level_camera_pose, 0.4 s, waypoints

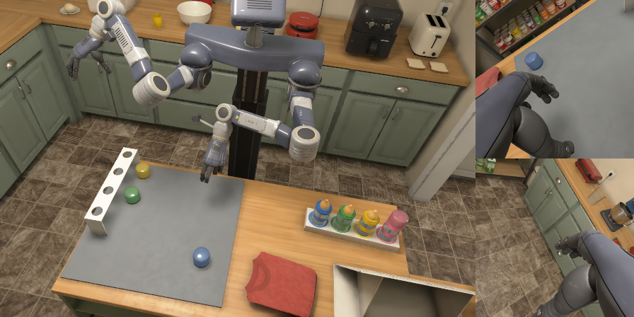R -477 708 1041, 0 100 0, -91 0 -42, 96, tips 15 -12 123, 21 106 124, 4 106 125, -13 107 122, -28 104 102. L -51 976 836, -14 99 2, 18 0 98, 68, tips 15 -5 124, 24 -88 126, 6 -88 125, -10 -40 66, -22 -39 60. Base. Camera 1113, 5 73 68, 100 -7 0
R381677510500600500409500458096t500500500i500500500m500500500r500500500l500500500 L487744459486599502518500598068t500500500i500500500m500500500r500500500l500500500 B500500500

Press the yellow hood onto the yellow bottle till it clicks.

L451747469482598503517500599068
